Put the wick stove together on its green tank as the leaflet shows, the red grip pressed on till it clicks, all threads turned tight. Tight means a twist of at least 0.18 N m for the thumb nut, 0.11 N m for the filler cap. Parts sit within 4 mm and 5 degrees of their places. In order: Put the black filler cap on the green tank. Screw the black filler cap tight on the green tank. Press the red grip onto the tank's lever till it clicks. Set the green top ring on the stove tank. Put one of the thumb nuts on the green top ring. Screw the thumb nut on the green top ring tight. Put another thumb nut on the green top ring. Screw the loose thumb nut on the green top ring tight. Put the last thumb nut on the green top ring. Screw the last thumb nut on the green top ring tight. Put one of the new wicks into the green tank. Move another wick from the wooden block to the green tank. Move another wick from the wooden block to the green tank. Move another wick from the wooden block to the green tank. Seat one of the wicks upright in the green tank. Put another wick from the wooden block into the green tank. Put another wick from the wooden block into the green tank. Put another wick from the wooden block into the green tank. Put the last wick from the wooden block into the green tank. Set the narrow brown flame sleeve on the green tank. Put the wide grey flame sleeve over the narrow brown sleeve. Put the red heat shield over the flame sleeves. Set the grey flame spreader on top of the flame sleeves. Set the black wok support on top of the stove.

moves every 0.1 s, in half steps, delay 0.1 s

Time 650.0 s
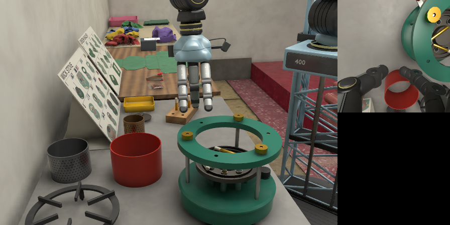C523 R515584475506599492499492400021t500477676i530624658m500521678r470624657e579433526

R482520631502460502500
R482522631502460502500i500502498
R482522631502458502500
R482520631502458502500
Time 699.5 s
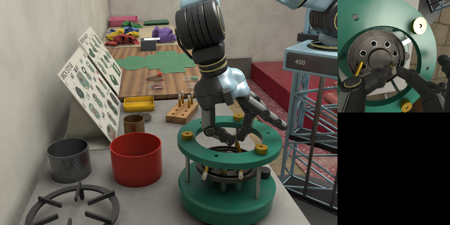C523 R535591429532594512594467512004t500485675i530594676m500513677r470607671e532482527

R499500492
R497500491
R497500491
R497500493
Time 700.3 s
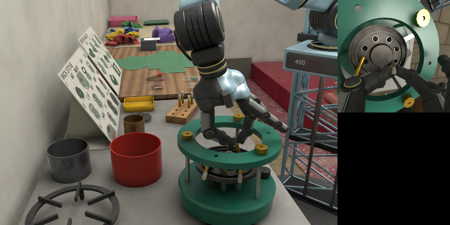C523 R535591426532594512594467512004t500485675i530594676m500513677r470607671e532483524

R497500493
R499500496
hold
hold
R498500498498500500500
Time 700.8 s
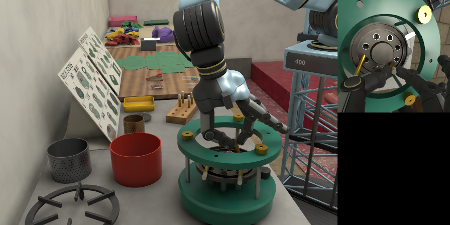C523 R535591425532594512594467512004t500485675i530594676m500513677r470607671e532484522

hold
R499498496498500498500
R500496498498500498500
R500496500
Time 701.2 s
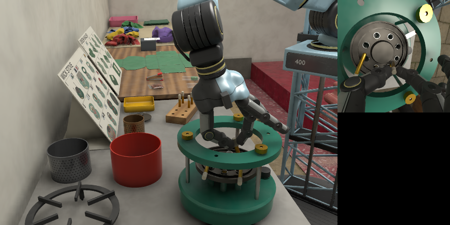C523 R534591424533594511593466512004t500485675i530594676m500513677r470607671e531484523

R502494502
R502492502
R501490504
R503486507500502502500
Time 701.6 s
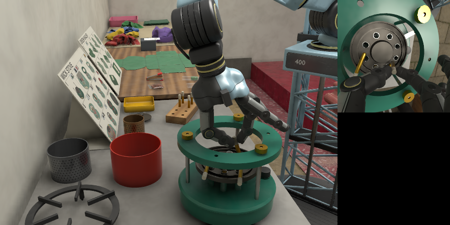C523 R534590424533594511593466513004t500485675i530594676m500513677r470607671e531484523

R505482507499504504500
R507484505501508504500
R510492503503512507500
R510496503503516509500
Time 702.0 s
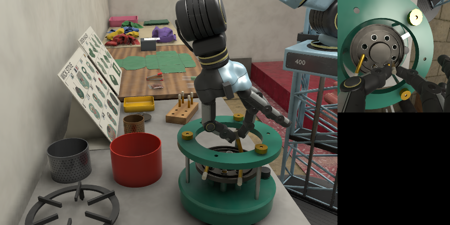C523 R535587426531595510595468508004t500485675i530594676m500513677r470607671e533480525

R510496502503516509500
R510498503503514509500
R508500501503514509500
R510498502503514509500
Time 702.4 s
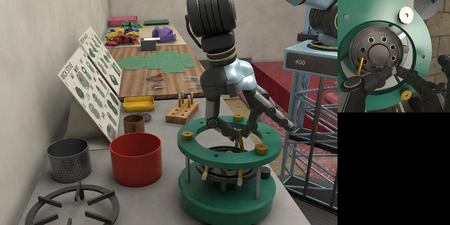C523 R537587426526596509597475498004t500485675i530594676m500513677r470607671e536474525

R510496502503516509500
R510498502505516507500e513482496
R512498502505514507500e513482494
R510498502505514509500e515480492
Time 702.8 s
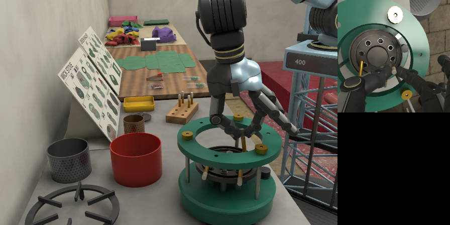C523 R539586426521597509597480486004t500485675i530594676m500513677r470607671e540470524

R510498502505514509500
R510502502503514507500
R508506499503512505500
R504506501
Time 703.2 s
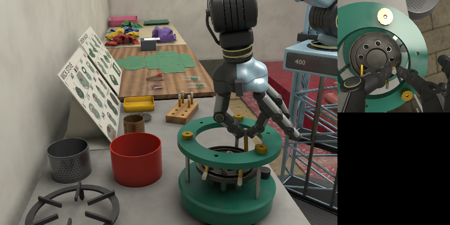C523 R541586426517598510596486476004t500485675i530594676m500513677r470607671e543466522

R502504500502502502500
hold
R500498500
hold
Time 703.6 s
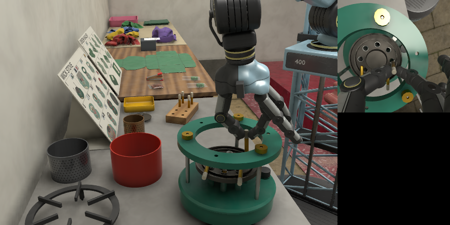C523 R541587427516598511596488474004t500485675i530594676m500513677r470607671e544465521

hold
R500510500
R498518498502500500500
R498522498
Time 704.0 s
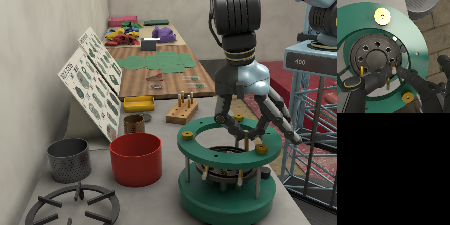C523 R541588427516598511596488474004t500485675i530594676m500513677r470607671e543465521

R500516498t500505498m500489495
R502512500t500502500m500496499r500501500
R500510500t500499500m500501500
R500508500
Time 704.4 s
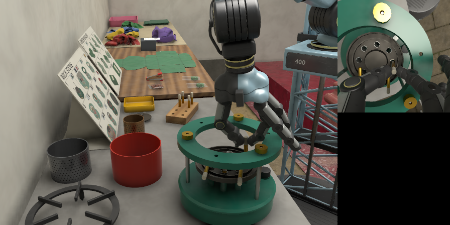C523 R541592426516598512596488474006t500485676i530594676m500513678r470606671e542467519

Rm500501500r500500501
Rt500499500r500500501
Rt500498500i500504498m500502500r500502499
hold
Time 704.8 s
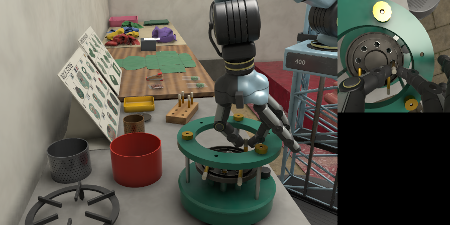C523 R541592426516598512596488474008t500483676i530594676m500514678r470606671e542468519

hold
Rm500502500
hold
hold
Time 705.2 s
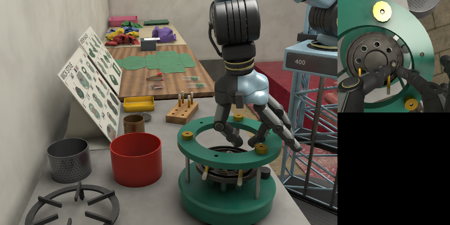C523 R541592426516598512596488474011t500482676i530597674m500515677r470609669e542468519

hold
R500488500t500499500m500503500
R500474500
R502456500498500502500t500498500i500509496r500505497
R502446500495500505500t500498500i500517491m500501501r500509493
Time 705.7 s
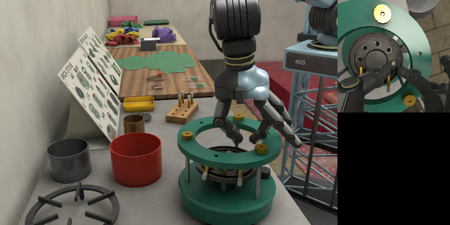C523 R541589426515598512596488474014t500481676i530598674m500518677r470610669e543466519

R502432502490500513500i500516491r500507495
R502426502487500516500i500515490r500505496e547436537
R504436503487500518500t500499500i500511491r500505496e545442535
R502456500490500515500i500508493r500507494
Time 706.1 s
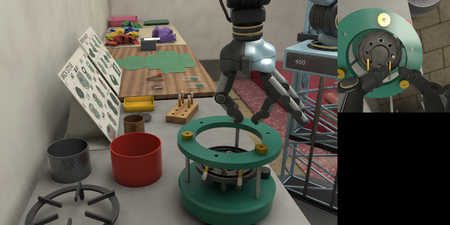C523 R541575426506600504597495475016t500480676i530618663m500519678r470616664e550456525

R500478500i500505496r500507494
R500492500498500502500
Rr500503497
hold
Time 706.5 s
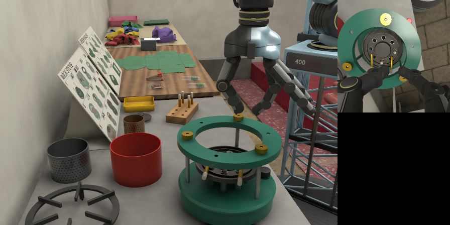C523 R541571426501600500597499475017t500479676i530625657m500519678r470624658e555450529

B500500501
B500500507
B500500520
B500500534
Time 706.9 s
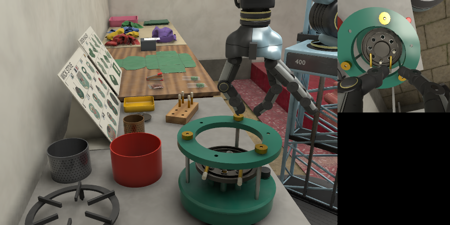C523 R543571425502600500597499476017t500479676i530624657m500519678r470624657e555450528

R504500499 B500500548
B500500558
R502500499 B500500566
R502498499 B500500571
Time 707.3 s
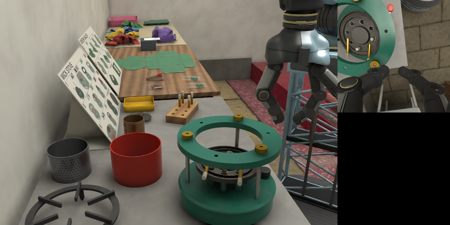C523 R563571411502600501599498490017t500479676i530624657m500519678r470625657e560450517

B500500573
B500500571
R500500500 B500500566
B500500557
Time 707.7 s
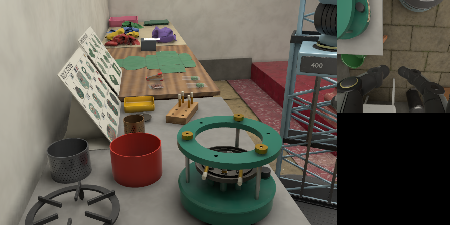C523 R595571396501600501599499510017t500479676i530624657m500519678r470625657e570450499

B500500546
R497500501 B500500533
R496500502 B500500519
B503500506
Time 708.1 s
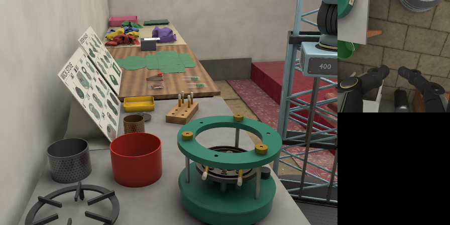C523 R615571390501600501598499522017t500479676i530624657m500519678r470625657e579450488

R496500502 B512500500
B525500499
R498502496 B539500499
B550500499
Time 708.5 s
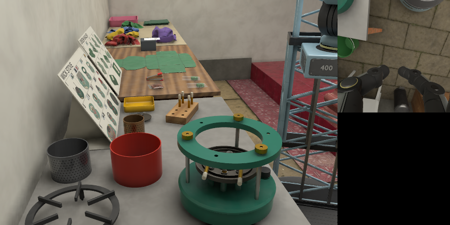C523 R614571384501600501597499523017t500479676i530624657m500519678r470625657e579450483

B559500499
B564500500
B567500500
B566500500
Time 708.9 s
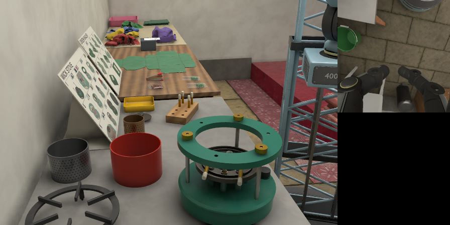C523 R607571360501600501597499522017t500479676i530624657m500519678r470625657e572450461

B562500499
B555500499
B545500500
B533500500
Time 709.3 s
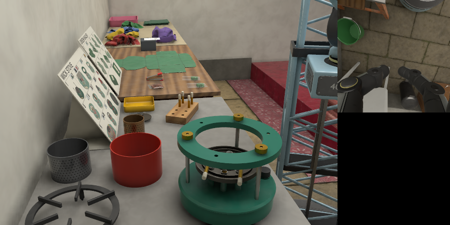C523 R600571337501600501597499522017t500479676i530624657m500519678r470625657e566450437

B519500500
B507500498
B501500491
B499500480
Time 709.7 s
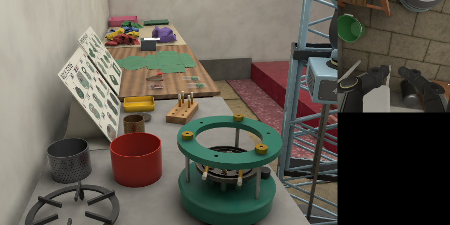C523 R598571330501600501598499522017t500479676i530624657m500519678r470625657e563450428

B499500469
R497500501 B499500459
B500500449
R497500501500502500500 B500500440
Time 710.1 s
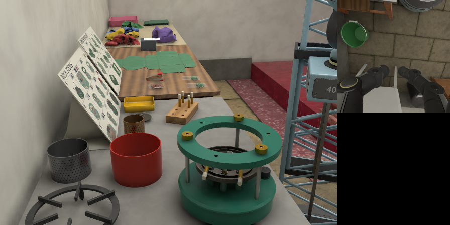C523 R582571335501600501599499513017t500479676i530624657m500519678r470625657e558450434

B500500433
R499500502 B500500428
B500500424
R497500501 B500500421
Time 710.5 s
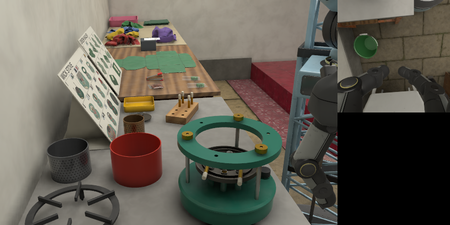C523 R551571348501600501600499492017t500479676i530624657m500519678r470625657e547450449

B500500421
B500500422
B500500425
B500500430
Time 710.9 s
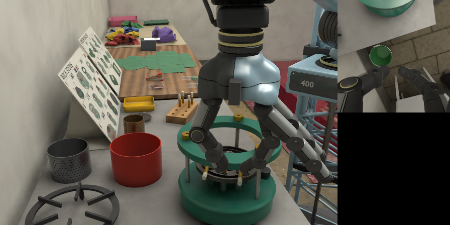C523 R519571371502600501595499470017t500479676i530624657m500519678r470625657e539450470

B500500436
R502500498 B500500444
B500500453
R502500498 B500500463
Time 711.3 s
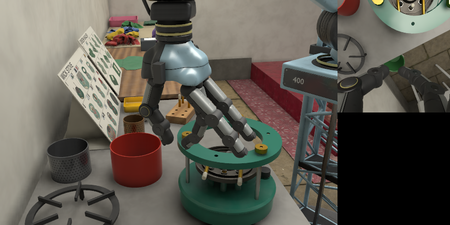C523 R499571393502600500589499454017t500479676i530624657m500519678r470625657e535450488

B500500473
R502500498 B500500485
R502500496
hold
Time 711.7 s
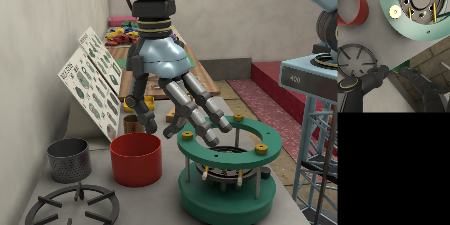C523 R492571402502600500586499448017t500479676i530624657m500519678r470625657e534450497

hold
R500498502
hold
hold
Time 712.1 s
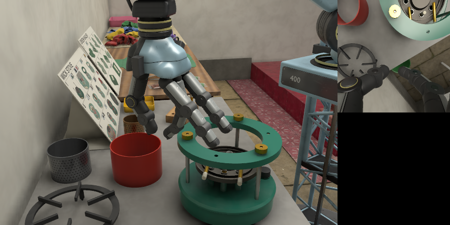C523 R493571402502600500586499448017t500479676i530624657m500519678r470625657e535450496

hold
E501500
E513499
E533499
E549498
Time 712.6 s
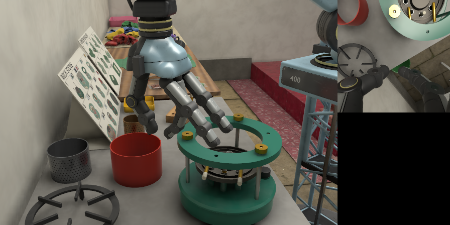C523 R493571402501600500586499448017t500479676i530624657m500519678r470625657e535450496

E547498
hold
hold
hold
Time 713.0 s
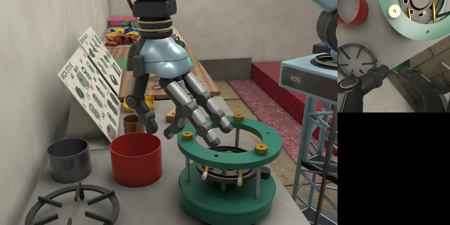C523 R493571402501600500586499448017t500479676i530624657m500519678r470625657e535450496

hold
hold
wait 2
R506500494500510500500
R513500489500522500500
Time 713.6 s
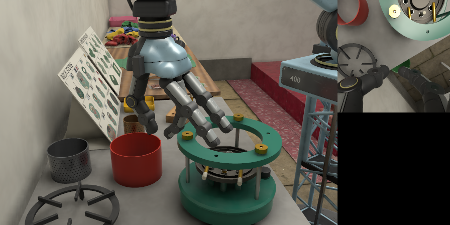C523 R493571402502600500585499448017t500479676i530624657m500519678r470625657e535450496

R519500483500534500500
R523502482500544500500
R524502480500554500500
R524502480500558500500
